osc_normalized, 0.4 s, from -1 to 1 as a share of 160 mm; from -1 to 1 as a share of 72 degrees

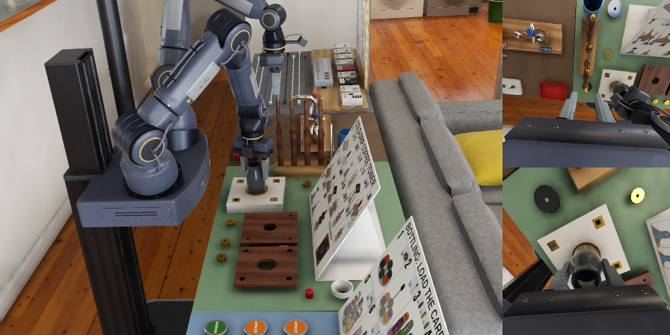R 311 90 87, 0 0 -100, 92 -39 0, 58. L 381 252 305, -1 0 -100, 0 -100 0, 34. Base. Camera 474 -1479 933, -10 88 -46, 99 7 -7

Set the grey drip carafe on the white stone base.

[-0.004, -0.001, 0.003, 0.000, 0.000, 0.000, -0.33, 0.002, 0.001, -0.001, 0.000, 0.000, 0.000, 0.38, 0.000, 0.000, 0.000]
